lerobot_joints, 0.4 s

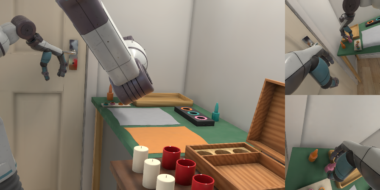R joints 48 7 -51 84 16 -71 28, 717 149 860, 0 0 -100, 92 40 0, 43, tips 22 26 153, 34 90 155, 9 90 154. L joints -13 25 10 141 16 -74 18, 428 327 929, 14 2 -99, -99 -8 -14, 58, tips 22 -19 153, 30 -97 155, 6 -97 155. Torso joints 556. Base. Camera -432 -942 1198, 74 64 -22, 66 -74 8
{"right_j1.pos": 47.8, "right_j2.pos": 6.8, "right_j3.pos": -50.6, "right_j4.pos": 84.2, "right_j5.pos": 16.2, "right_j6.pos": -71.0, "right_j7.pos": 28.2, "right_grip.pos": 37, "right_thumb_x.pos": 21.7, "right_thumb_y.pos": 26.3, "right_thumb_z.pos": 153.2, "right_index_x.pos": 33.6, "right_index_y.pos": 90.3, "right_index_z.pos": 154.6, "right_middle_x.pos": 8.6, "right_middle_y.pos": 90.1, "right_middle_z.pos": 154.5, "left_j1.pos": -12.7, "left_j2.pos": 25.4, "left_j3.pos": 10.4, "left_j4.pos": 140.9, "left_j5.pos": 16.4, "left_j6.pos": -74.3, "left_j7.pos": 18.2, "left_grip.pos": 49, "left_thumb_x.pos": 21.7, "left_thumb_y.pos": -19.1, "left_thumb_z.pos": 152.7, "left_index_x.pos": 29.8, "left_index_y.pos": -97.3, "left_index_z.pos": 154.6, "left_middle_x.pos": 5.9, "left_middle_y.pos": -97.4, "left_middle_z.pos": 154.7, "t1.pos": 556.3, "forward.pos": 0.0, "left.pos": 0.0, "turn_left.pos": 0.0}

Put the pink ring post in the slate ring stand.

{"right_j1.pos": 46.7, "right_j2.pos": 6.4, "right_j3.pos": -51.1, "right_j4.pos": 81.6, "right_j5.pos": 15.2, "right_j6.pos": -67.7, "right_j7.pos": 28.0, "right_grip.pos": 25, "right_thumb_x.pos": 21.8, "right_thumb_y.pos": 31.5, "right_thumb_z.pos": 153.2, "right_index_x.pos": 33.5, "right_index_y.pos": 83.3, "right_index_z.pos": 154.7, "right_middle_x.pos": 9.5, "right_middle_y.pos": 83.7, "right_middle_z.pos": 154.4, "left_j1.pos": -12.5, "left_j2.pos": 25.4, "left_j3.pos": 10.3, "left_j4.pos": 140.7, "left_j5.pos": 16.4, "left_j6.pos": -74.4, "left_j7.pos": 18.1, "left_grip.pos": 49, "left_thumb_x.pos": 21.8, "left_thumb_y.pos": -18.9, "left_thumb_z.pos": 152.7, "left_index_x.pos": 29.6, "left_index_y.pos": -97.1, "left_index_z.pos": 154.2, "left_middle_x.pos": 5.9, "left_middle_y.pos": -96.9, "left_middle_z.pos": 154.3, "t1.pos": 556.3, "forward.pos": -0.1, "left.pos": 0.0, "turn_left.pos": 0.0}
